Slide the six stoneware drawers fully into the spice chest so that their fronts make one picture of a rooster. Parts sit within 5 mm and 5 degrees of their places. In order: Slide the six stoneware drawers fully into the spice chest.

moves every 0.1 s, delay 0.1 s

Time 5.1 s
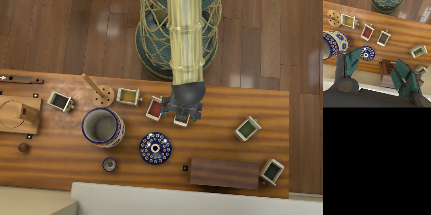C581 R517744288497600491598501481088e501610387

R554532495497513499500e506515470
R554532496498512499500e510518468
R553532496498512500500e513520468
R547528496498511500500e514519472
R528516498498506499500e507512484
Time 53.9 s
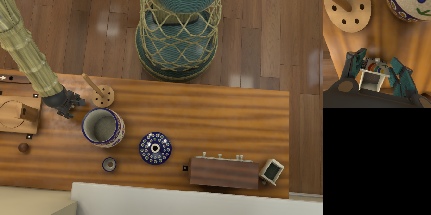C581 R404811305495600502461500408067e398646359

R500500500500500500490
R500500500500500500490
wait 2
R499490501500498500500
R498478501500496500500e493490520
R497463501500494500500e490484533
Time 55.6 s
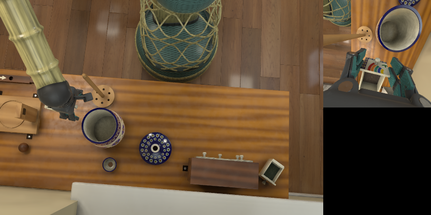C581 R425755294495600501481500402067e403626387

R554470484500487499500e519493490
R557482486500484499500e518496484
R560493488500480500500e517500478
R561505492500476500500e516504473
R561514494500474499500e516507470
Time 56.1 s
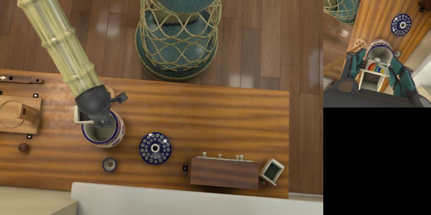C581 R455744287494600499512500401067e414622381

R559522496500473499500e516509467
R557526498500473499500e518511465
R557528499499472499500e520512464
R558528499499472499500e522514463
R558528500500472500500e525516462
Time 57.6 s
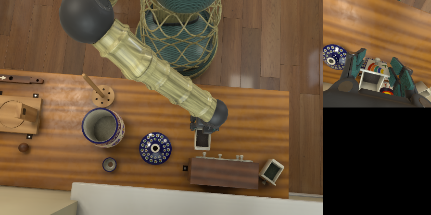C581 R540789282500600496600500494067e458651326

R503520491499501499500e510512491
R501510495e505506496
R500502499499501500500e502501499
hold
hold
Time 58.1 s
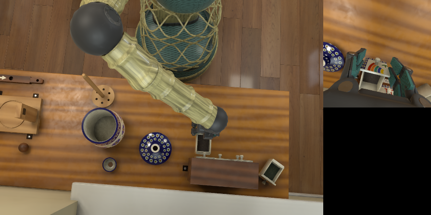C581 R541796279500600495600499492067e462657321

hold
R500500493499500500500
R499500486
R499499483499500500500
R498499481
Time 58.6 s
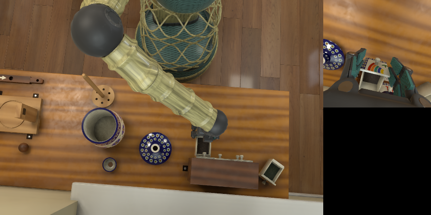C581 R541797275500600495600499492067e462658320

R498499478e496511493
R498499473
R498500473
R498500478
R499499488
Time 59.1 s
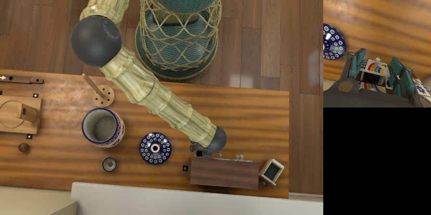C581 R540797262500600495600499492067e461664317

hold
hold
hold
R501499500500500500514
hold
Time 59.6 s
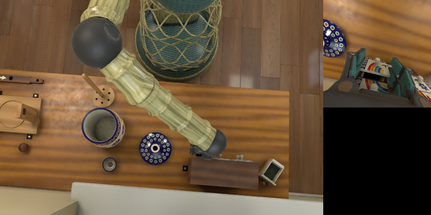C581 R540797260500600494600499492067e461665316

hold
hold
R500500502
R500500508
R501500514e499494504
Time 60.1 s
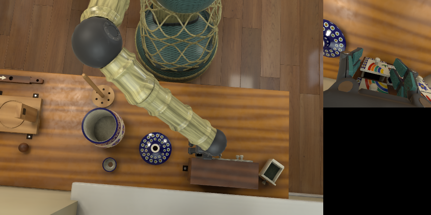C581 R540797260500600494600499492081e461665316

R502499513e499496503
R501499507500500500461
hold
hold
R500500497
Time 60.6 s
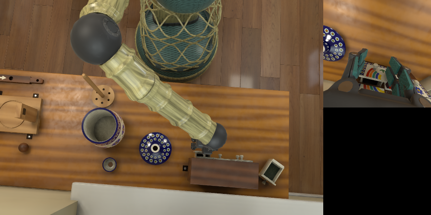C581 R540796265501600494600499492048e461663317

R500500493
R499500488
R499500485
R499500488
R500500493
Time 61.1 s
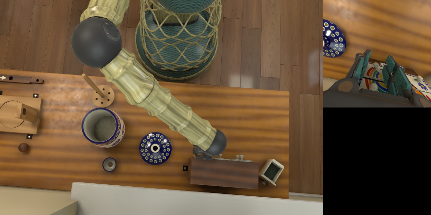C581 R540796259501600495600499492042e461665316

R500500497
hold
hold
R503497507500496500500
R507493516500490500540e496495503
R514489524500484500540e496495503
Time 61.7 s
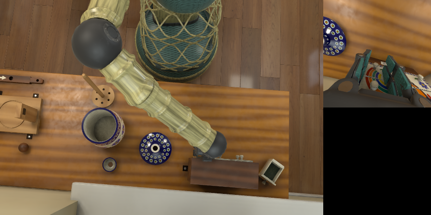C581 R540796259501600495600499495042e461665316

R522487527501478500539e500496502
R532489522502474501500e508504497
R541491515503471501500e515512492
R544493509503470501500e520516490
R544494506503471501500e524518489
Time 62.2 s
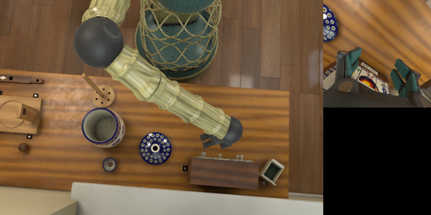C581 R554790271501600498593500538088e463666315

R543494504502471501500e526520489
R541496501502470502500e527521490
R539498497502470502500e530521491
R537499493501471502500e530521493
R534499491501471502500e530521494
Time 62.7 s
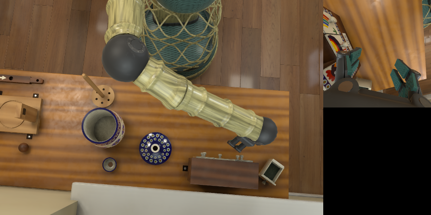C581 R577787272498600503557499582088e478677310

R531501489501471502500e530521495
R529502484500470502500e531521496
R528504481499470503500e531523497
R526505478499470503500
R523506477499471502500
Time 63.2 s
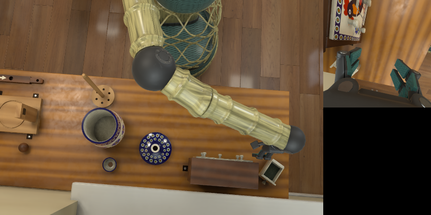C581 R595788265491600501504499600088e495689308

R522507475498471502500
R521507474498470503500e528523502
R522507473498470503500e529525503
R521508473497471502500e527522504
R519510476497473501500e522521504
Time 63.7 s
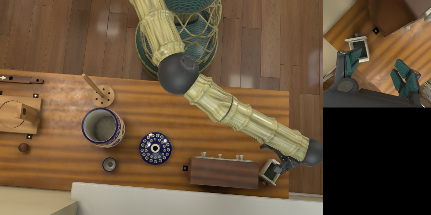C581 R609792250488599494444498583088e515705309

R515512480497477501500
R510514485497482500500
R505513490498488500500
R501507495
hold
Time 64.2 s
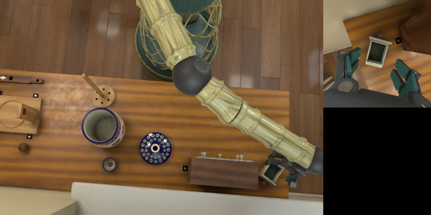C581 R615798242489599487420499560088e521712310

R500499499
R500500500
hold
R500500500500499500500
hold
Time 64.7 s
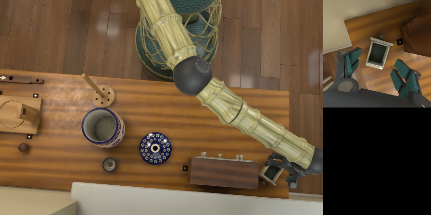C581 R615799241490599486419500559088e521712310

hold
R499509499
R499520498
R498529497500499500500
R497532497e499522498
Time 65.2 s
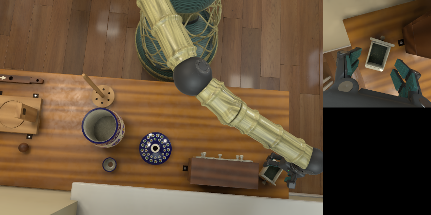C581 R614803241490599486419500558088e522715310

R498525497e501518499
R499517498499500500460e500512500
R500508500499500500460e501504500
R500503500500500500460
R500500500500500500460
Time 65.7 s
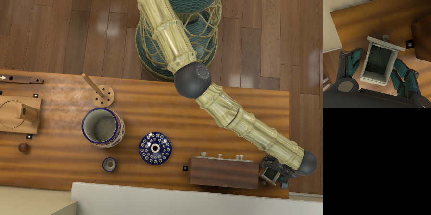C581 R613815239490598486418500558074e523723310

R500501501500500500490
R500500500500500500490
R500500500500500500490
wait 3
R499492505500504500500
R498483513500509500500
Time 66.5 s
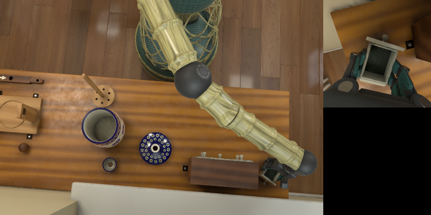C581 R613815240490598486419500558058e523723310

R496480530500517500500
R494482546500524500500e483468497
R493489557501528500500e483470498
R493497562502531500500e488474500
R493506559502530501500e493480502
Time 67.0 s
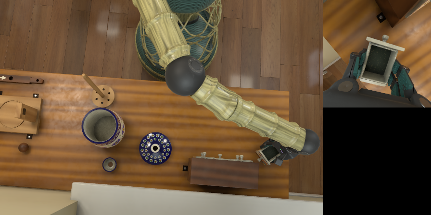C581 R610807262486599490449501586058e516708309

R495512551501526501500e498488502
R497517534501518500500
R498517517501511500500
R499510507
R500503502
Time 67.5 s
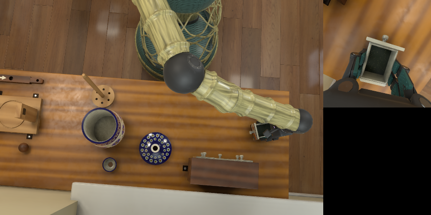C581 R608815281483599497482500598058e514702309

hold
hold
R500500500500500500530
hold
hold
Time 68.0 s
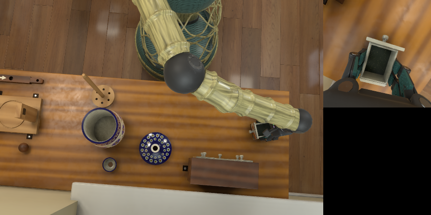C581 R608815281483598497483500598069e514703309

hold
hold
hold
R498500500500500498500
R495500499501500495500
R491500498502500491500
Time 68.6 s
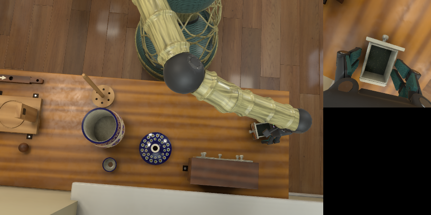C581 R608815281484599497483500598088e513703309

R488500498502500487500e459502488
R486500498503500485500e451505487
R485499498503500484500e448508488
R485499498503500483500e447510490
R485499498503500483500e448513492
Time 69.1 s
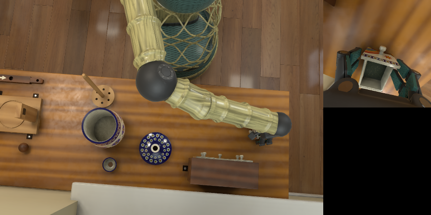C581 R601815280511599502482500598088e486705302

R485500498503500483500
R486499498503500484500
R488499498503500486500
R491500498502500489500
R495500498501500493500
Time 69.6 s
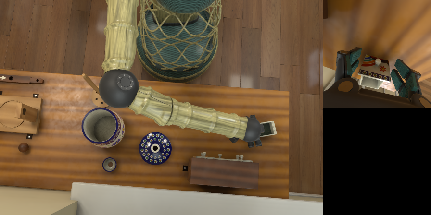C581 R594815279536593506483500598088e466712300

R498500500
hold
hold
R500500500500500500460
R500500500500500500460
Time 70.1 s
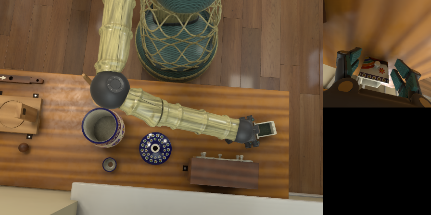C581 R592815278542590507483500598088e461714300

R500500500500500500460
R500500500500500500460
R500500500500500500490
R500500500500500500490
R500499500500500500490
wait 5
R500491501500505500500
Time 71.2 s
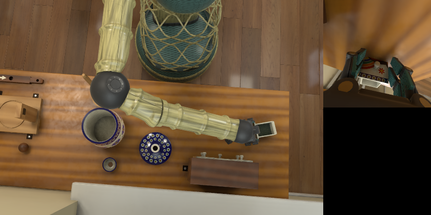C581 R592815278542591507483500598067e461714300

R499481502500511500500e497479503
R494471508500518500500
R488467514500524499500
R483472518500525499500e498440516
R479479521501524500500e501444518
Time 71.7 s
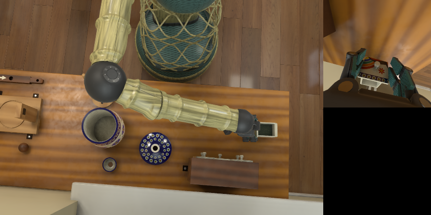C581 R590804281543590495509501600067e460696303

R478484518501525500500e504449519
R478485513501526500500e501461517
R479486510501527500500e496476512
R479486505500529500500e496482509
R478487500500531500500e499483509
